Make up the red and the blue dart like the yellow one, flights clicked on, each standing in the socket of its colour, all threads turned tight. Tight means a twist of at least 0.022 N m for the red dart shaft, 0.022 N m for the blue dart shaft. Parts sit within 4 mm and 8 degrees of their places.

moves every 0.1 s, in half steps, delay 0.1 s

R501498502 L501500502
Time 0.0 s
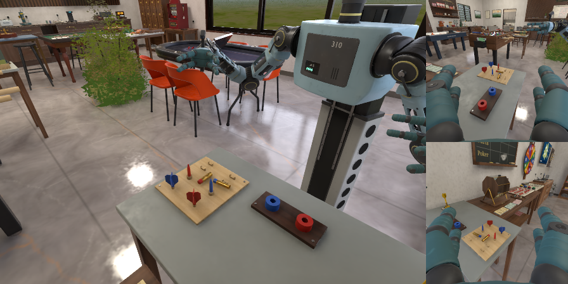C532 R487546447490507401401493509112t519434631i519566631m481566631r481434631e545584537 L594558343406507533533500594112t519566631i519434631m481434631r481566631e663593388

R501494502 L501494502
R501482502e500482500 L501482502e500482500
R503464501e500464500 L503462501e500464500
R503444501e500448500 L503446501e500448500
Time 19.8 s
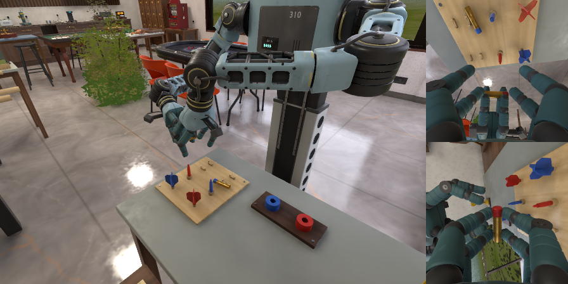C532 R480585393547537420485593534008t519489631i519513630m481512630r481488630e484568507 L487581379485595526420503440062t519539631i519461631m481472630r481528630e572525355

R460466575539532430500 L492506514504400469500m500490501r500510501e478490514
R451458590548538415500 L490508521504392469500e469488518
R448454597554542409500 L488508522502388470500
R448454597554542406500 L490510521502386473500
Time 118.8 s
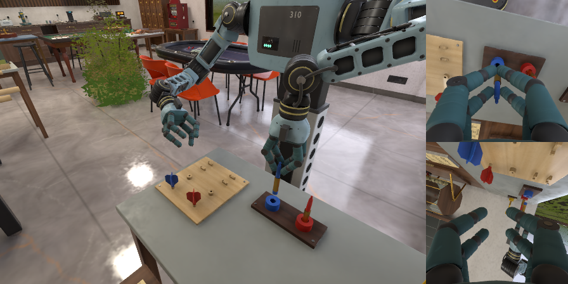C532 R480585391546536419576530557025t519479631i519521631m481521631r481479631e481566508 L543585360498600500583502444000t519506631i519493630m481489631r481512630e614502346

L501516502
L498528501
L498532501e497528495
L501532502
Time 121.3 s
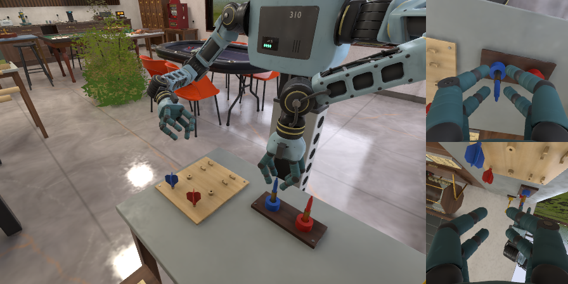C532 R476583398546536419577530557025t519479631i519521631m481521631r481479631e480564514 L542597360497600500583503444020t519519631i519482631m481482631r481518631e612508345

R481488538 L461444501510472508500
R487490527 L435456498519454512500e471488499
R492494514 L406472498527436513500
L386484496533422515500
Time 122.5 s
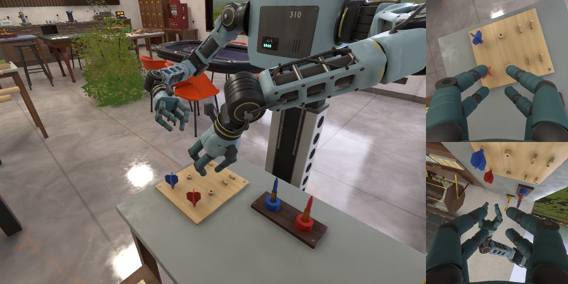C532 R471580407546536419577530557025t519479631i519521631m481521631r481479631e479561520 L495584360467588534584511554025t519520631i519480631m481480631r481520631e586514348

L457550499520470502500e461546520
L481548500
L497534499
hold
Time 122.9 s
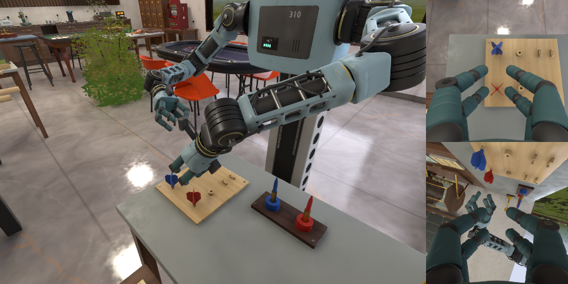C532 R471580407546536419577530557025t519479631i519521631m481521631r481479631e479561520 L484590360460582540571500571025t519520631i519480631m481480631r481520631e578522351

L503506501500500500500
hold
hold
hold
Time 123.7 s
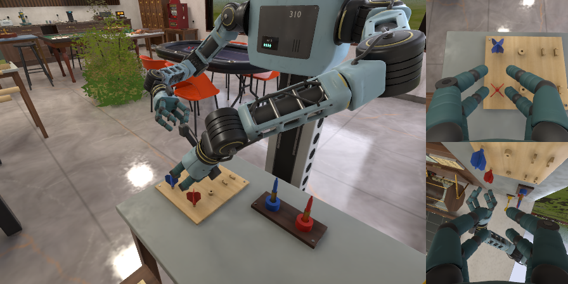C532 R471580407546536419576530557025t519479631i519521631m481521631r481479631e479561520 L484595360459582540570500571025t519520631i519480631m481480631r481520631e578524352

L504540502
L504540502
L503536501
L503532501
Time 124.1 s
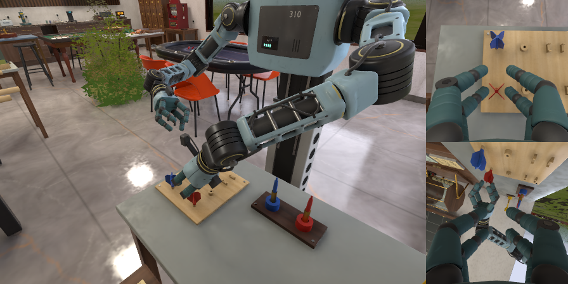C532 R471580407546536419577530557025t519479631i519521631m481521631r481479631e479561520 L484602360459582540570500571025t519520631i519480631m481480631r481520631e577528353

L503524501
L503516501
L503508501
hold
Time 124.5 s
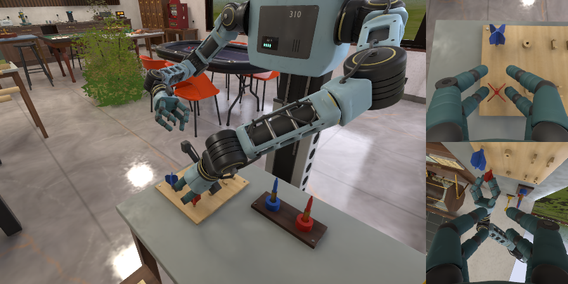C532 R471580407546536419576530557025t519479631i519521631m481521631r481479631e479561520 L484606360459582540570500571025t519520631i519480631m481480631r481520631e576531354

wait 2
Lt500495500i500505500m500504500r500495500
hold
Lt500495500i500505500m500504500r500495500
Lt500495500i500505500m500504500r500495500
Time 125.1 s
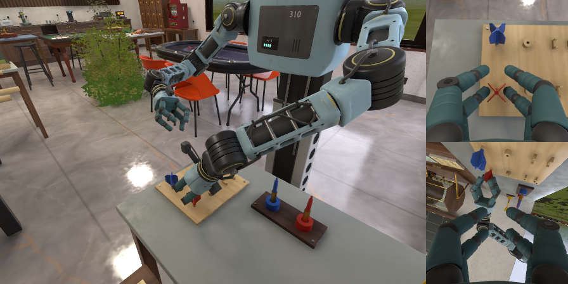C532 R471580407546536419576530557025t519479631i519521631m481521631r481479631e479561520 L484606360459582540570500571020t519518631i519482631m481482631r481518631e576531355

Lt500495500i500505500m500504500r500495500
Lt500495500i500505500m500504500r500495500
Lm500504500
Lt500496498i500505498m500504498r500495498
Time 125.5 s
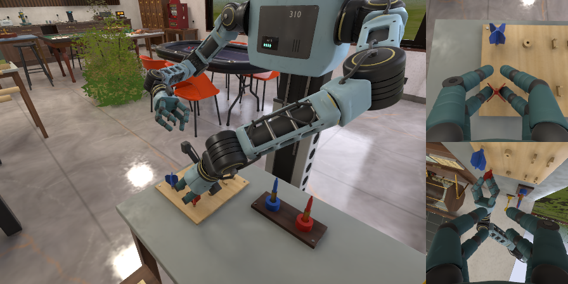C532 R471580407546536419576530557025t519479631i519521631m481521631r481479631e479561520 L484606360459582540570500571007t519511631i519488631m481487631r481512631e576531355

L503496501t500490495i500515493m500515493r500485492
L503490501t500501500i500501500m500503500r500499500
L503474501t500503502i500497502
L503454501m500503501e507472489
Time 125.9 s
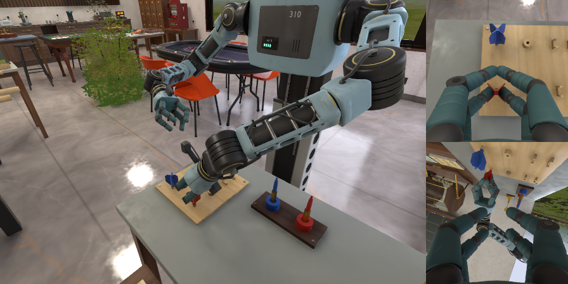C532 R471580407546536419576530557025t519479631i519521631m481521631r481479631e479561520 L484606360459582540570500571000t519507629i519494629m481489630r481509630e576531354

L509432499500498500500i500498501e519456481
L521412499500494500500r500498500e532442472
L548410491499484498500m500503500
L583422481498470497500r500497499
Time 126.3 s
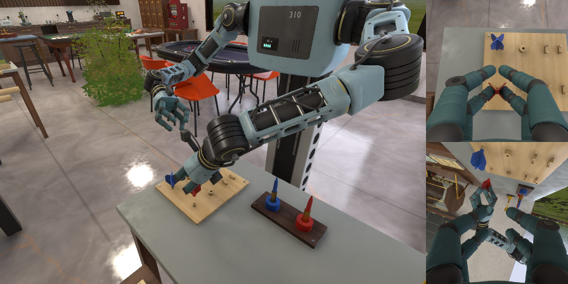C532 R471580407546536419577530557025t519479631i519521631m481521631r481479631e479561520 L485596360459582539569500572003t519510631i519491631m481490632r481511632e579524351

L615440472498458497500m500503499
L637452470498450497500
L648460468501446497500r500496499e659444494
L651464469502444499500r500496498
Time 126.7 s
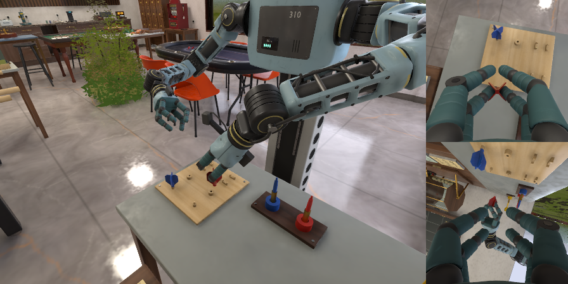C532 R471580407546536419576530557025t519479631i519521631m481521631r481479631e479561520 L501585355453584528552501585003t519510631i519491631m481490632r481511632e600512345

L649466470503444501500m500503498
L647466471502444503500r500495498
L644472470502448503500
L638480472502456503500r500495498
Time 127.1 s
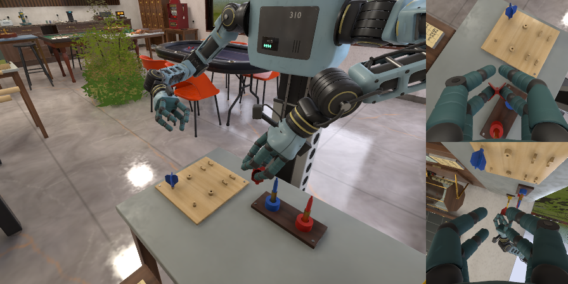C532 R471580406546536419576530557025t519479631i519521631m481521631r481479631e479561520 L526579349446583511522501598003t519510631i519491631m481490632r481511631e629508349

L627492472501468502500m500504498
L612504474
R499500503 L590512478500492500500r500495498
L568514483
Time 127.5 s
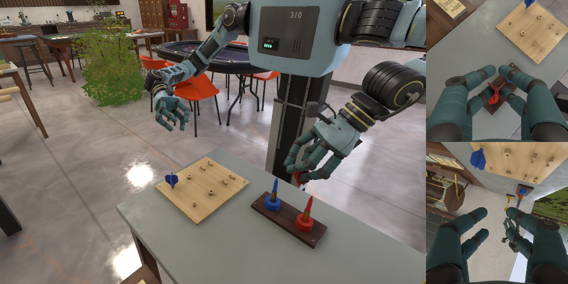C532 R472580406546536419576530557025t519479631i519521631m481521631r481479631e479561520 L548576344442581500501501600003t519510631i519491631m481489631r481510631e652516362

L546510490
Lm500505499r500495498
hold
hold
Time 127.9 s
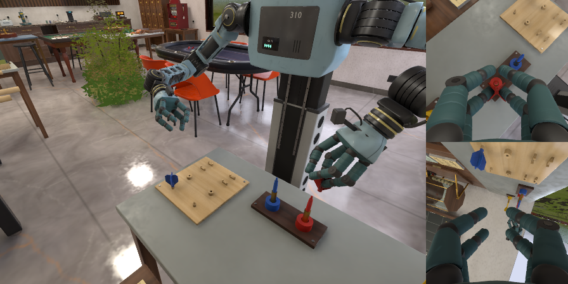C532 R472580407546536419576530557025t519479631i519521631m481521631r481479631e479561520 L557578341442581499500500600003t519510631i519491631m481489631r481510631e659519369

Lm500506498
Lr500494498
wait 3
L499498503m500506497
hold
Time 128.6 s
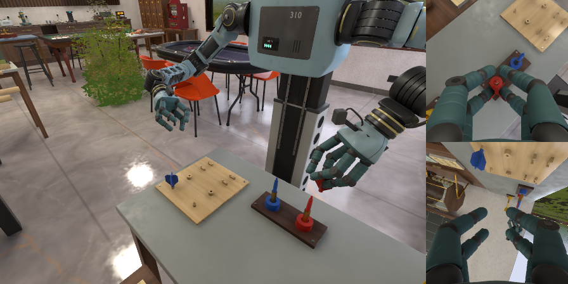C532 R472580407546536419576530557025t519479631i519521631m481521631r481479631e479561520 L557578341442582499500500600003t519510631i519491631m481490632r481510631e659519369

hold
hold
L494502502501500497500
L487506501500500496500m500507498r500493497
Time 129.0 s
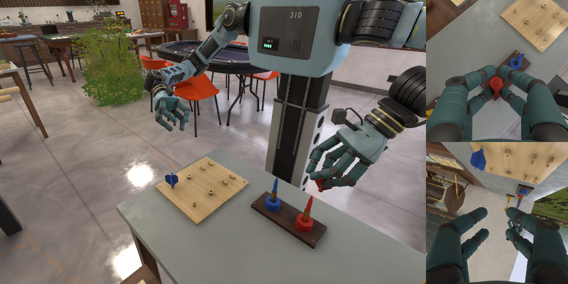C532 R472580407546536419576530557025t519479631i519521631m481521631r481479631e479561520 L557578341442582499500500600003t519510631i519491631m481490631r481510631e659519369

L478512499500500493500
L476514499500500493500
L481514500m500507497
L489514502
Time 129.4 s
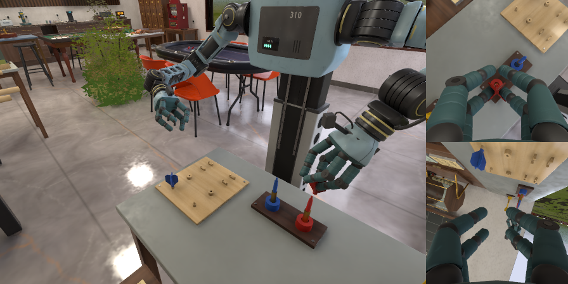C532 R471580407546536419576530557025t519479631i519521631m481521631r481479631e479561520 L553580341446584500500500600003t519510631i519491631m481490631r481510631e655517365

L498516501r500493497
L501516502
L501516502
L501514502499500498500r500493497
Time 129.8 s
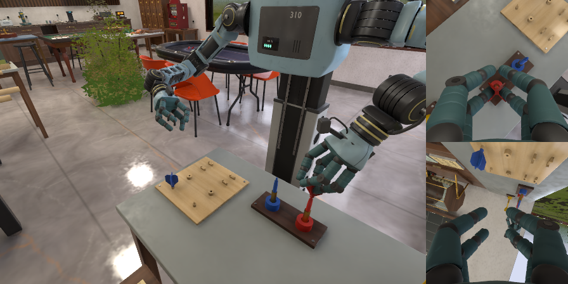C532 R472580407546536419576530557025t519479631i519521631m481521631r481479631e479561520 L552582341446584500500500600003t519510631i519491631m481490631r481510631e653516363

L501512502
Lr500493498
Lm500507498
hold
hold
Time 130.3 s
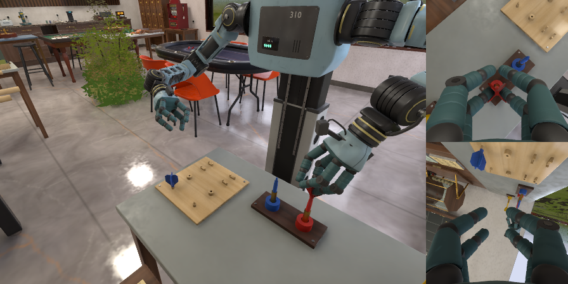C532 R472580407546536419576530557025t519479631i519521631m481521631r481479631e479561520 L552583341447585499500501600003t519510631i519491631m481490631r481510631e652516362

Lt500512500i500488500m500494499r500506499
Lt500518500i500481500m500484499r500515499
Lm500481499r500518499
L501500502m500485500r500515500
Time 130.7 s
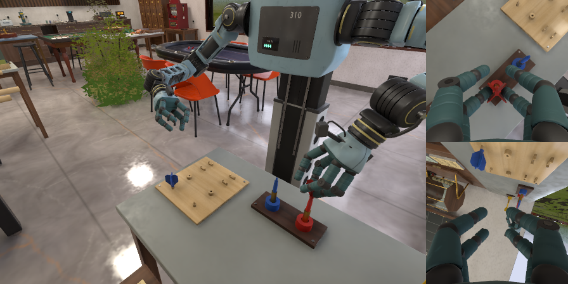C532 R471580407546536419576530557025t519479631i519521631m481521631r481479631e479561520 L552584341447585500500500600028t519523632i519479631m481482630r481518630e652516362

L499500503500500493500m500493501r500508501
L499504503499500484500r500503501
L496510500501500468500
L494514502500500455500
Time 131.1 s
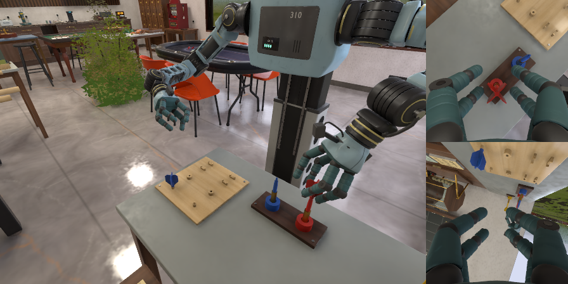C532 R472580407546536419576530557025t519479631i519521631m481521631r481479631e479561520 L552585341451587500500500600040t519528631i519472631m481472631r481528631e651516361

L491518501500500443500
L490520504499500439500
L492524503500500443500
L495530503501500452500
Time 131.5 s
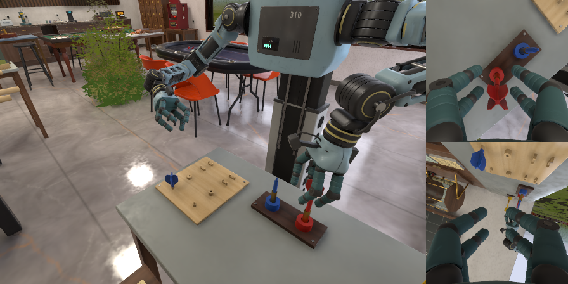C532 R471580406546536419577530557025t519479631i519521631m481521631r481479631e479561520 L552589341481598500500500600040t519528631i519472631m481472631r481528631e637511352

L501540502500500467500
L504550502
L507554500500500493500
L508552502e487526494
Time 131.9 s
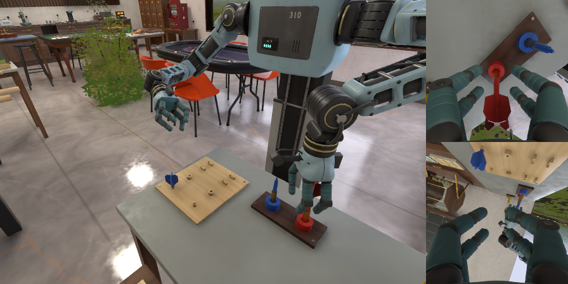C532 R471580407546536419577530557025t519479631i519521631m481521631r481479631e479561520 L552595341499600500500500600040t519528631i519472631m481472631r481528631e622509347

L507546503
L504540502
L503536501
L501532502
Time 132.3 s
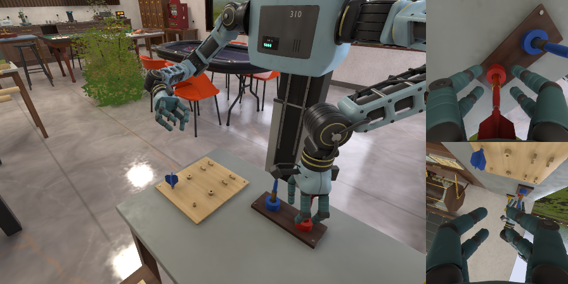C532 R472580407546536419576530557025t519479631i519521631m481521631r481479631e479561520 L552603341500600501500499600040t519528631i519472631m481472631r481528631e620513346

L503534501
L502530499
hold
hold
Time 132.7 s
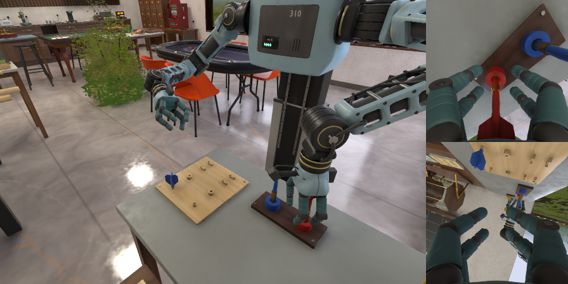C532 R471580407546536419576530557025t519479631i519521631m481521631r481479631e479561520 L552605341500600500500500600040t519528631i519472631m481472631r481528631e619514346

L506528498
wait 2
L506510498
L506490498
L505450497
L502408499e531468509
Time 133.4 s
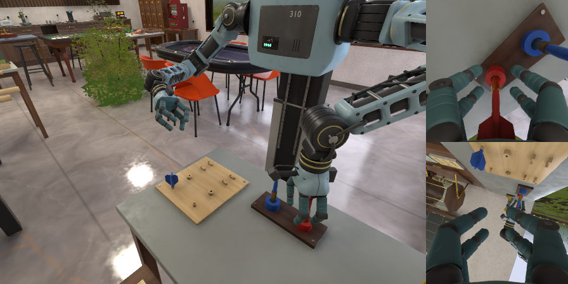C532 R471580407546536419577530557025t519479631i519521631m481521631r481479631e479561520 L552605341501600500500500600040t519528631i519472631m481472631r481528631e619514346

L502370503e532458510
L498362508
L478378514502506503500
L452406521507512507500
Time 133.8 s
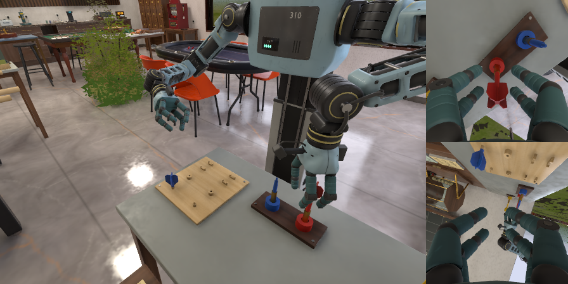C532 R472580407546536419576530557025t519479631i519521631m481521631r481479631e479561520 L552587341500600500500500600040t519528631i519472631m481472631r481528631e625508347

L415448535513522513500
L386480548516530518500
L367504558517536523500
L358512564516538525500e394508489
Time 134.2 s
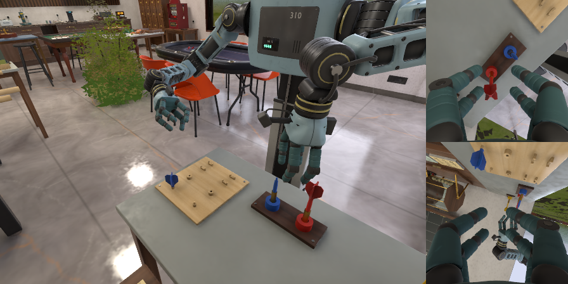C532 R472580406546536419576530557025t519479631i519521631m481521631r481479631e479561520 L540576346494600506510495599040t519528631i519472631m481472631r481528631e619505346

L356516565515538528500e391514496
L355516563515538531500e391520503
L355518563513536532500
L355518563511536533500
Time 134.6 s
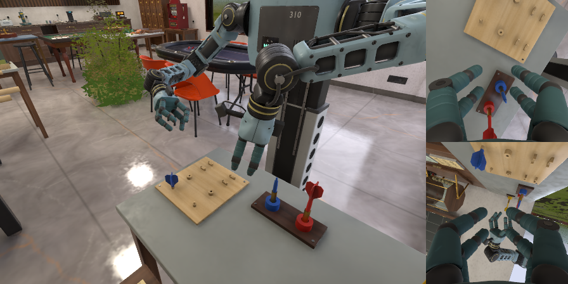C532 R471580407546536419577530557025t519479631i519521631m481521631r481479631e479561520 L519578355485597516530489595040t519528631i519472631m481472631r481528631e600507345

L355518563511536533500
L355518563511536536500
L357518562509534537500e394554546
L362522559506532536500e394556557
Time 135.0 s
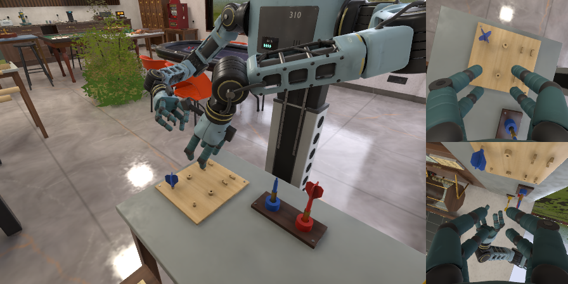C532 R471580407546536419577530557025t519479631i519521631m481521631r481479631e479561520 L491581367472591530554489583040t519528631i519472631m481472631r481528631e582515349

L383536550504526533500e408556561
L410554541503520527500
L447560524
L474554512
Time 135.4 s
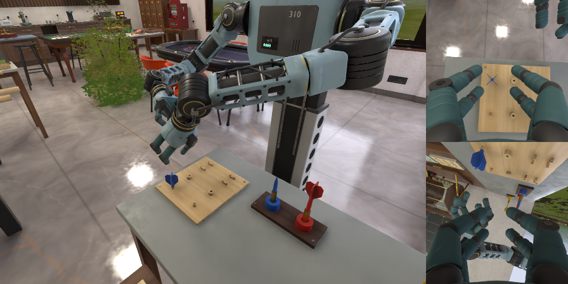C532 R471580407546536419577530557025t519479631i519521631m481521631r481479631e479561520 L471585376463584539568496573040t519528631i519472631m481472631r481528631e566524359

L495536503499500506500
L502518499499500503500
hold
hold
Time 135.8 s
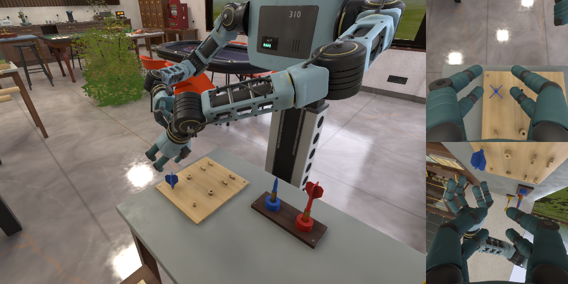C532 R471580407546536419576530557025t519479631i519521631m481521631r481479631e479561520 L466594378460582540570500571040t519528631i519472631m481472631r481528631e563529363

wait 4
L504498500
hold
hold
L504504500t500494500i500505500m500505500r500495500
L506512498
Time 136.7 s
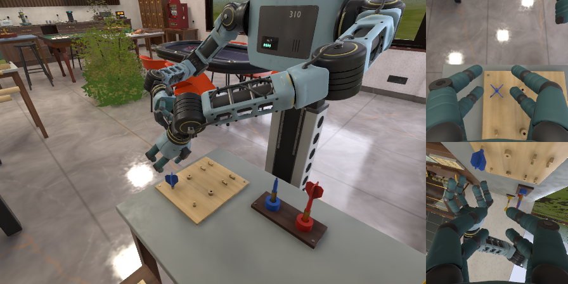C532 R471580407546536419577530557025t519479631i519521631m481521631r481479631e479561520 L466594378460582540570500571040t519528631i519472631m481472631r481528631e563529363

L506524498t500494500i500505500m500505500r500495500
L506534498i500505500m500505500r500495500
L504540500t500495498i500507498m500507498r500494498
L504540500t500485495i500521493m500521493r500480493
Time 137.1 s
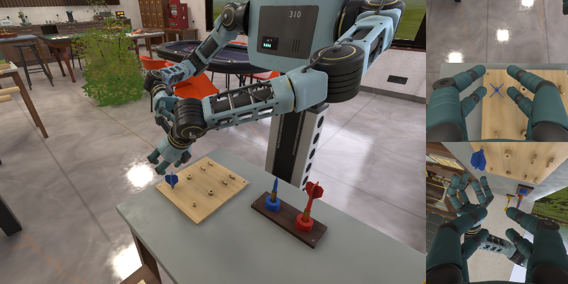C532 R471580407546536419577530557025t519479631i519521631m481521631r481479631e479561520 L467597378460582540570500571028t519521631i519477631m481477631r481523631e563531364

L504538500t500501500i500501500m500501500r500499500
L504532500t500504502
L504524500m500491503
L503516501
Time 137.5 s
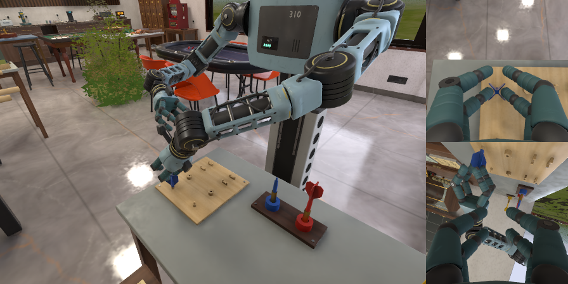C532 R471580407546536419577530557025t519479631i519521631m481521631r481479631e479561520 L467604377460582541571500571017t519517630i519485630m481485630r481516629e561535367

Lt500501500r500502501
hold
hold
hold
